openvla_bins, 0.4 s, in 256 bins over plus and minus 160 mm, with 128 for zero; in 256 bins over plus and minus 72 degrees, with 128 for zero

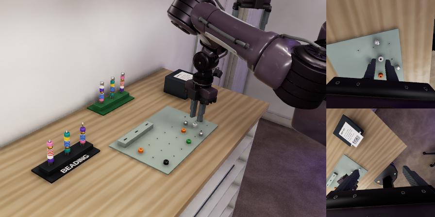R 314 -302 1268, -11 88 47, 97 -2 26, 110. L 117 26 1206, -10 88 47, 65 42 -63, 23. Base. Camera 1509, 11 -88 -47

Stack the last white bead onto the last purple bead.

128 128 128 128 128 128 255 126 148 139 128 128 128 53 128 128 128
